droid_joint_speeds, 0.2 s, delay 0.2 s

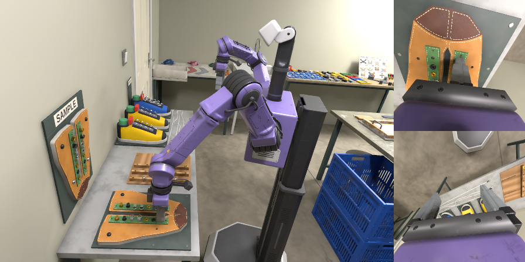R joints 155 62 68 122 3 -133 109, 324 -225 318, 0 0 -100, 0 100 0, 94. L joints 160 31 -32 113 -13 -41 5, 372 502 34, 1 0 -100, -28 96 0, 0. Torso joints 719. Base. Camera 141 1113 707, 19 -87 -45, -97 -25 8

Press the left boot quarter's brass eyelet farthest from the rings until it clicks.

[0.00, -0.01, 0.00, -0.01, 0.00, 0.00, 0.00, 0.00, 0.04, -0.02, -0.01, 0.00, 0.02, -0.05, 0.00, 1.00, -0.002, 0.000, 0.000, 0.00]
